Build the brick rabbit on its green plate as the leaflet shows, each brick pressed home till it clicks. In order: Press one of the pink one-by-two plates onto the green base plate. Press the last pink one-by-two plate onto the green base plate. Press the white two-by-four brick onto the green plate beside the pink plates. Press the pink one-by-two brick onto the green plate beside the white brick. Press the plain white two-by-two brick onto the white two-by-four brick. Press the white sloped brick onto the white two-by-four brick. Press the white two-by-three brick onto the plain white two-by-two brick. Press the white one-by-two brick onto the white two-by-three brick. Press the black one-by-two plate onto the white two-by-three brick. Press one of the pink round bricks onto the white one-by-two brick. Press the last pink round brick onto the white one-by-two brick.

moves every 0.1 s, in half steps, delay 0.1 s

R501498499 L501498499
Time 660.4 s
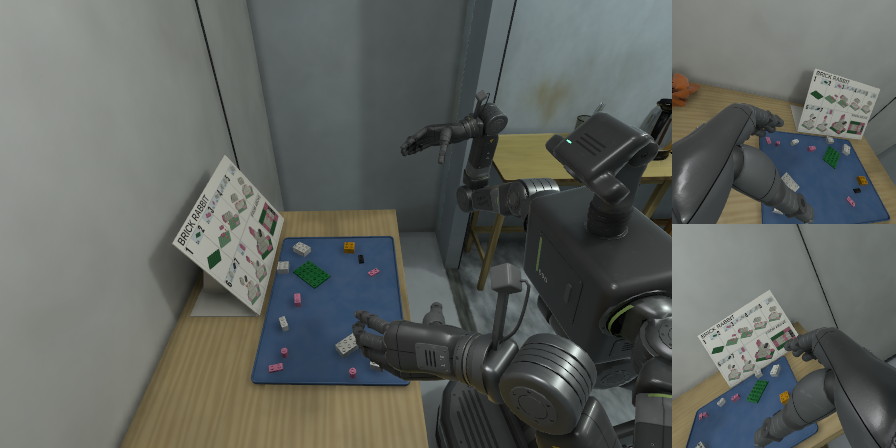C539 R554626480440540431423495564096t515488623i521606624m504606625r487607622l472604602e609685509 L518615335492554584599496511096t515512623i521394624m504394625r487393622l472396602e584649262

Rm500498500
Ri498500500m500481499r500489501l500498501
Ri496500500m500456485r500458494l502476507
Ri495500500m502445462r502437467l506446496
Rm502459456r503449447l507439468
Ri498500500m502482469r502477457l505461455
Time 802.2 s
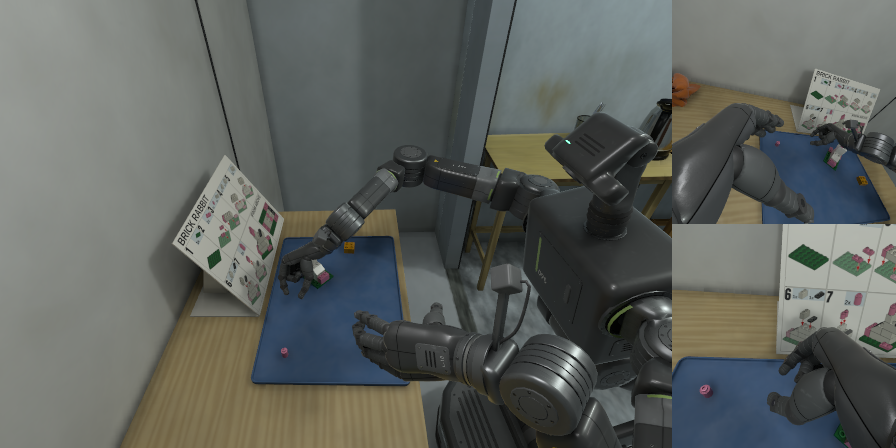C539 R464676398483586452407501536013t516527624i515567625m507543574r490540566l478539559e546634478 L518615335492554584599496511096t515512623i521394624m504394625r487393622l472396602e584648262

R485542395499508501500
R487534405499508501500e472518403
R489526414499508501500e480512407
R493514439
R496506465
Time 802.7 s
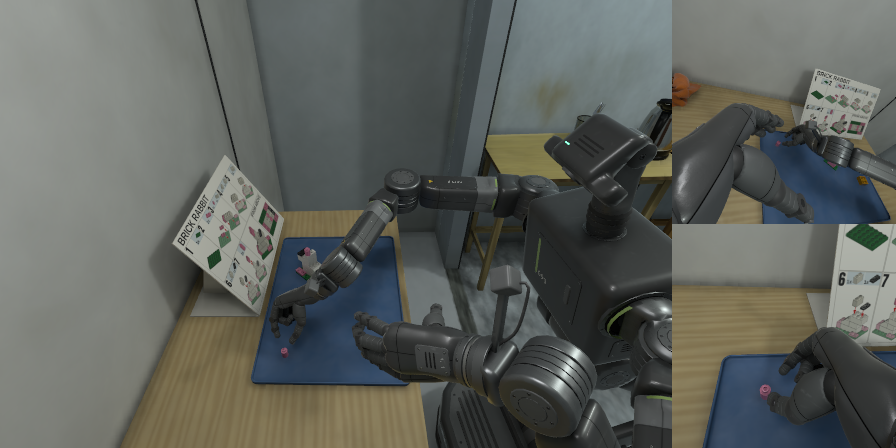C539 R460686374479586453409501541013t516527624i515567625m507543574r490540566l479539559e538639455 L518615335492554584599496511096t515512623i521394624m504394625r487393622l472396602e584649262

R499500490
R500498500500502500500
R503498503
hold
hold
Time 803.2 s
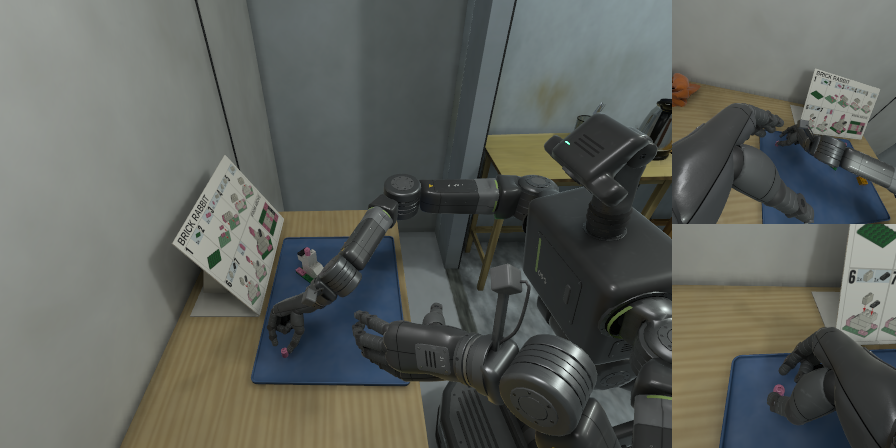C539 R460686371478586453410500543013t516527624i515567625m507543574r490540566l479539559e537640450 L518615335493554584599496511096t515512623i521394624m504394625r487393622l472396602e584648262

hold
hold
R501498504
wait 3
R501506501
R500516503500498503500
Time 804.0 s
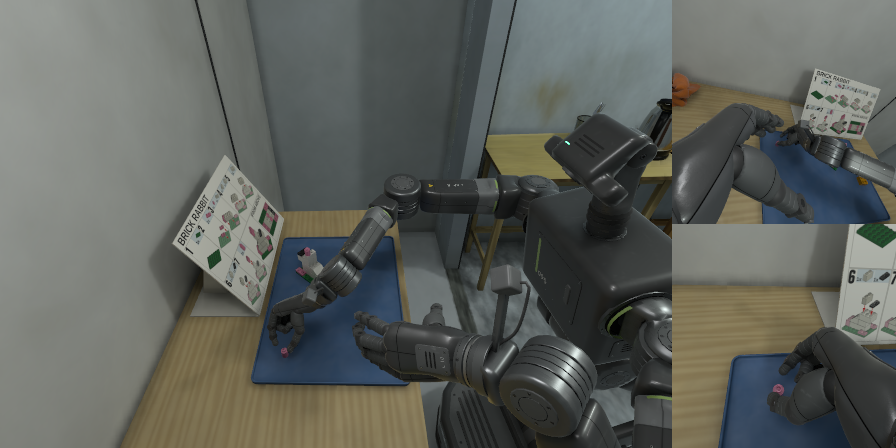C539 R460687372478586453410500543013t516527624i515567625m507543574r490540566l479539559e537640450 L518615335492554584599496511096t515512623i521394624m504394625r487393622l472396602e584648262

R500522503
R500522503t500502500i500498500
R501516501t500505500i500496500
R503512500t499505500i500496500
R501506501t499504500i500495500
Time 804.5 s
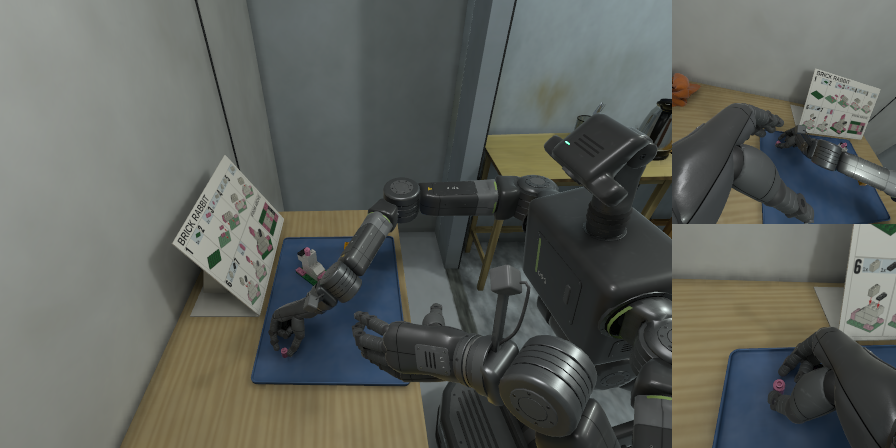C539 R460691372478586453409499542009t516530624i515565625m507543574r490540566l479539559e537643450 L518615335492554584599496511096t515512623i521394624m504394625r487393622l472396602e584649262

R503504503t499504500i500495500
Rt500504500i500495500
Rt501500500i500498500
Rt501506498i501494498r500500499
Rt501513495i502488495m500500497r500500497l500500497
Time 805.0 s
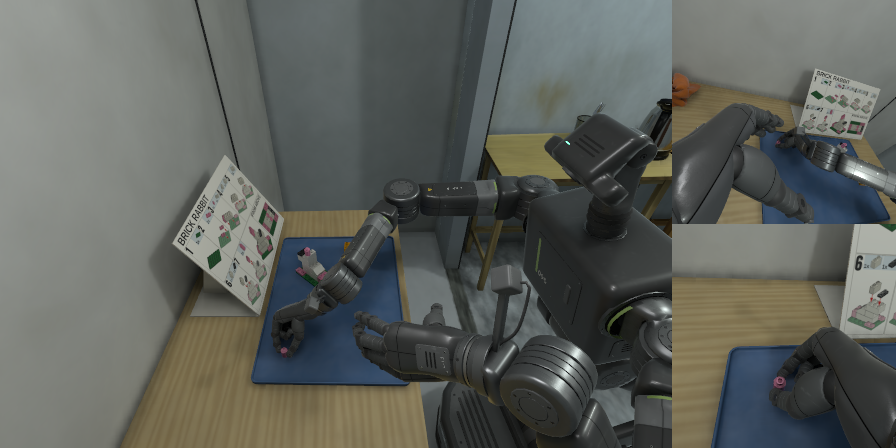C539 R460693372478586453409499542004t515533625i516560626m507543574r490540566l479539559e537644450 L518615335492554584599496511096t515512623i521394624m504394625r487393622l472396602e584648262

R503494511t501518494i503484494
R506486523500502500500m500500497r500500497
R512470551m500500497r500500497l501501498e506480545
R518458579500502500500t502513496i502487496m500500497r500500497l501501498e512470571
R522448600500504500500t501508498i501492498m500500497r500500497l501501498e522468592
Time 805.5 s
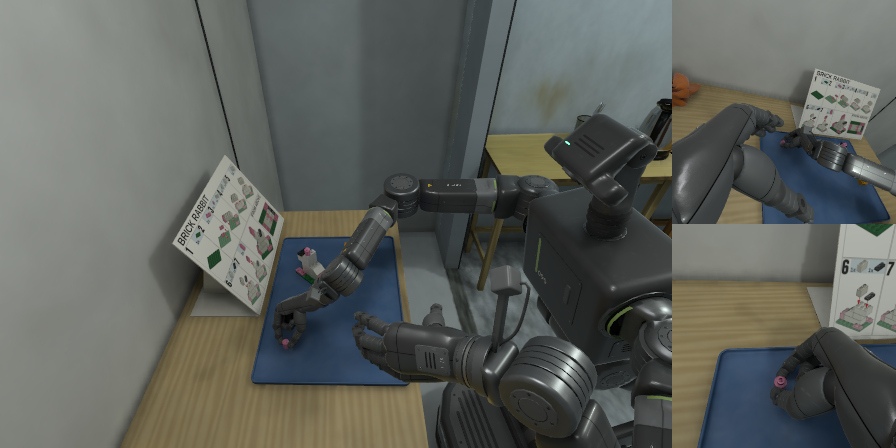C539 R461689378477586454410499543002t515535624i516560625m507543570r490540562l479540556e537642454 L518615335493553584599496511096t515512623i521394624m504394625r487393622l472396602e584648262

R523444607t501507498m500500497r500500497l500500498e529472596
R523442607499504499500t501509497i501490496m500500497l500500498e535472593
R523442610t501511497i501489496m500500497r500501498l500500498e542474594
R525442609500504500500t502513496i502487496m500500497e546476587
R525444609t502515495i502486495m500501498r499501499l500501499e550482583
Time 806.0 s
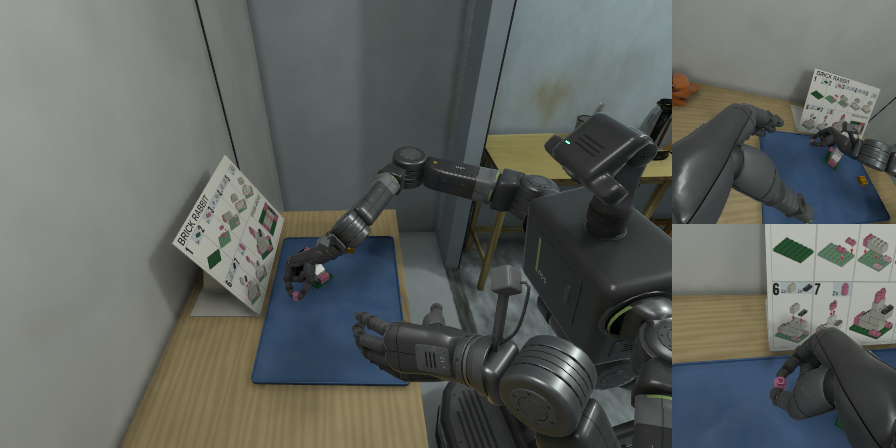C539 R467675407476586454411499546002t515534624i516559625m507543564r491540558l479540552e548634482 L518615335493554584599496511096t515512623i521394624m504394625r487393622l472396602e584649262

R525442609500504500500t502517494i502485494r499501499l500501499e553478575
R525448609t501511496i501490496m500501499
R522458606500504500500t501507498i501494498r500501499l500501499
R522476600r500502499
R516494578
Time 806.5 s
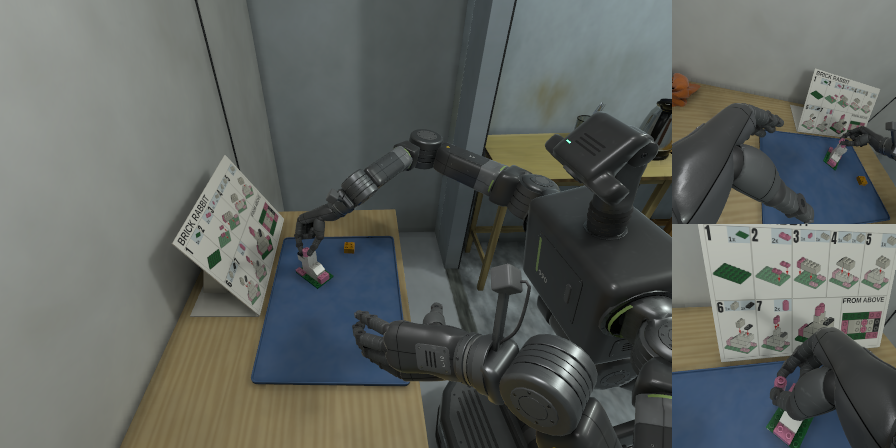C539 R473664433474585455413499549003t515534624i516560625m507545563r490542556l478542551e562631500 L518615335493554584599496511096t515512623i521394624m504394625r487393622l472396602e584648262

R512506551500502500500t501507498m500500501
R506512523
R504508507
hold
hold
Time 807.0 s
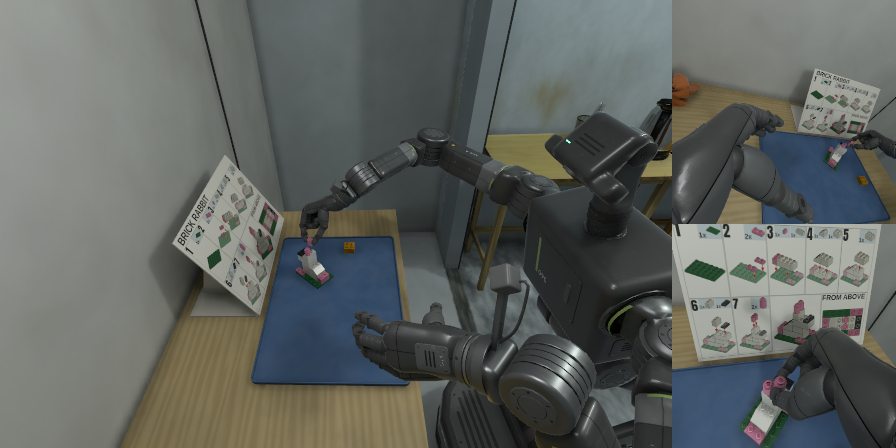C539 R474666440474585455413499549003t515534624i516560625m507545564r490543556l478542551e566633504 L518615335492554584599496511096t515512623i521394624m504394625r487393622l472396602e584648262

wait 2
R500498500
R501502499503500500500
R504510499504500501500
R506516497506500503500
R503520497
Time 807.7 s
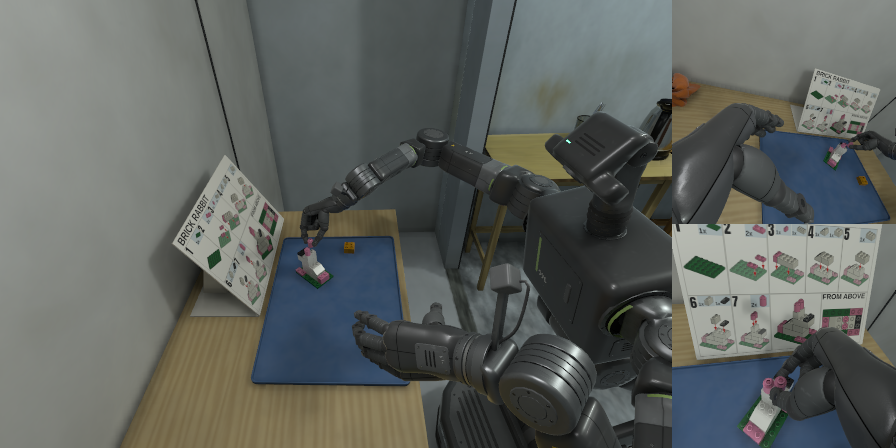C539 R474667439473586457413498549003t515534624i516560625m507545564r490543556l478542551e566633504 L518615335492554584599496511096t515512623i521394624m504394625r487393622l472396602e584648262

R501516496
R501510499e499496499
R503504500
R503500500
R503502500
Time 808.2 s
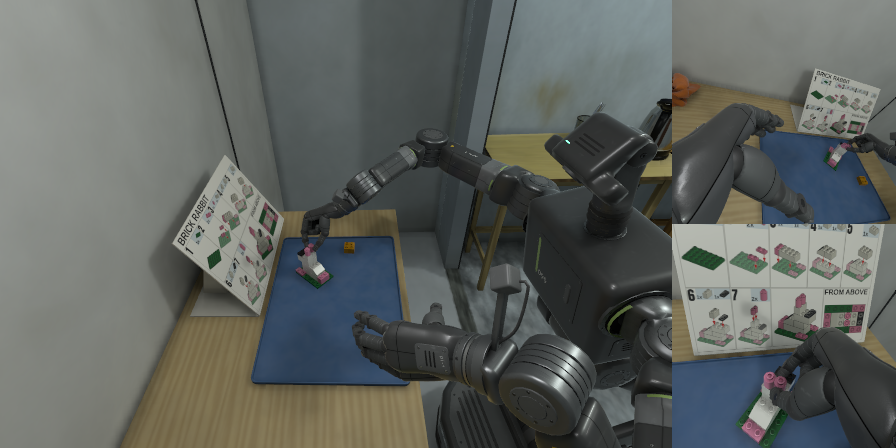C539 R474671439473586458413497549003t515534624i516560625m507545564r490543556l478542551e565633504 L518615335492554584599496511096t515512623i521394624m504394625r487393622l472396602e584648262

R501506501
R501508501
R501508501t500508498i501492498l500499501
R501510501t500509497i501491497m499500500
R501510501t501511497i502489497m499500499
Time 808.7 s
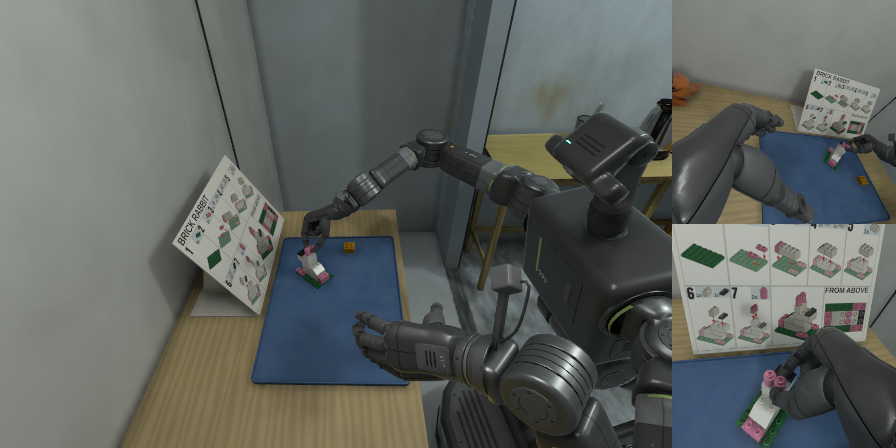C539 R474672439473586458413497549003t516534624i516560625m507545564r490543556l478541551e565634504 L518615335492554584599496511096t515512623i521394624m504394625r487393622l472396602e584648262

R503510503t500513496i502488496
Rt500515495i502486495l501501499
R501510501t500516494i502485494
hold
Rt500516495
R501508501t500512496i502489496
R501504501t500504499i501496499
R501498501t500499500i500501500
R501496499t500499500
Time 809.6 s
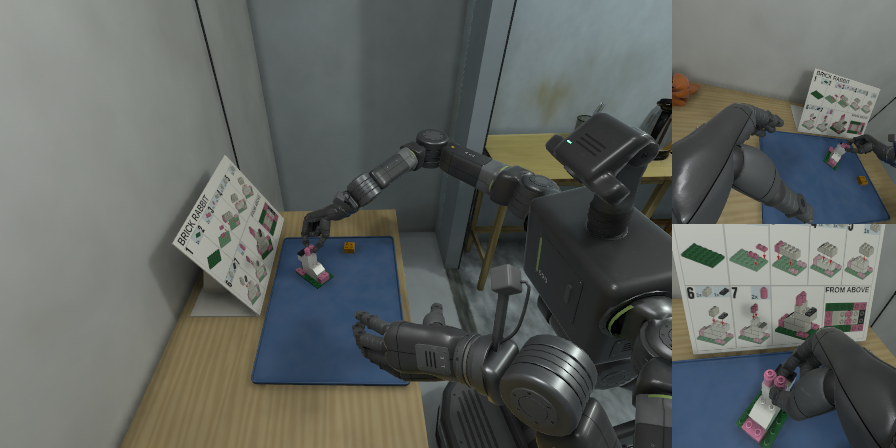C539 R474672439472586457413496549003t516534624i516559625m506545563r490543556l478542551e565634504 L518615335492554584599496511096t515512623i521394624m504394625r487393622l472396602e584649262

R501494499t500498500i499502500
R503492500t500498500i500502500
R503490500i500502500
R503488500t500493500i500508500m500499503r500499502l500499501
R506484500t499487500i499514500m500499507r500500504l501498505
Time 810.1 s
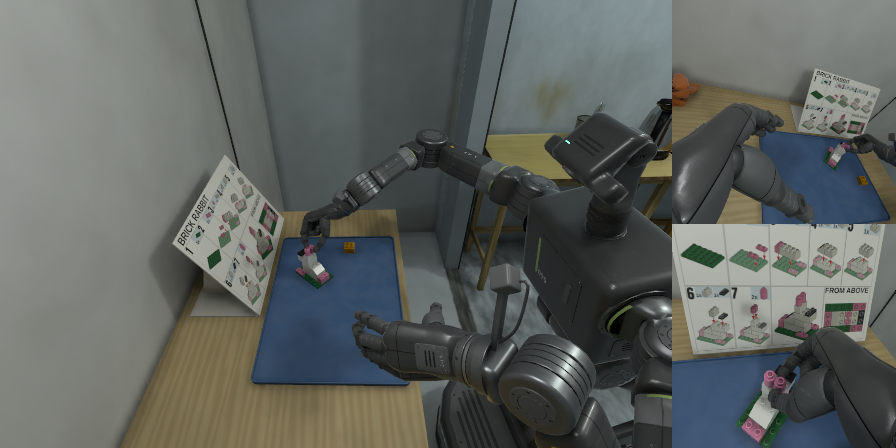C539 R474672439473586458413497549008t516531624i516562625m506545563r490543556l478542551e565634504 L518615335493554584599496511096t515512623i521394624m504394625r487393622l472396602e584648262

R518470501t499482500i499518500m500500506r500499504l500498504
R538456501t499485500i499515500m500500506r500498506l501498504
R569444501t500490500i500509500m500500505r500498505l501498503
R593440502m500500504r500500503l501499503
R603442504r500500502l500500502e551482534
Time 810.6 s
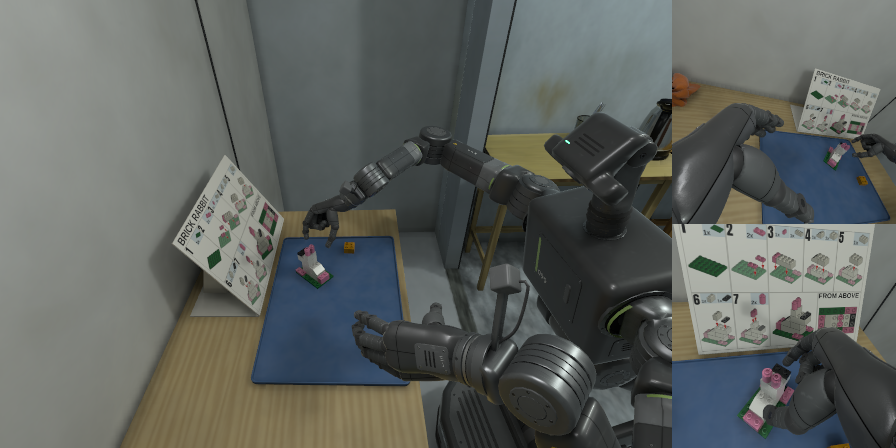C539 R481664439473586458413497549037t515511624i515583625m506543572r490541563l479539556e569632506 L518615335493554584599496511096t515512623i521394624m504394625r487393622l472396602e584648262

R599448502m500500501r500500502
R575462501m500500501l500500501
R544476501l500500501
R520490500
hold
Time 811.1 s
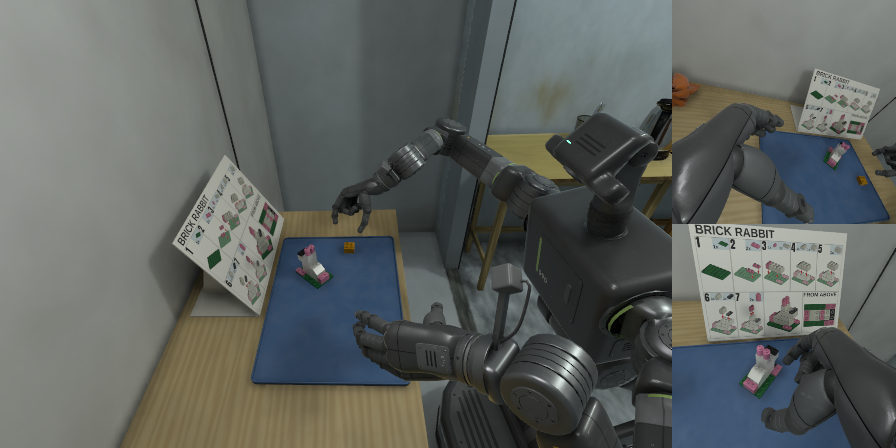C539 R501653439472586458413496550040t515509624i515584625m506544574r490541566l479539559e579629512 L518615335492554584599496511096t515512623i521394624m504394625r487393622l472396602e584649262

hold
hold
hold
hold
R501498499
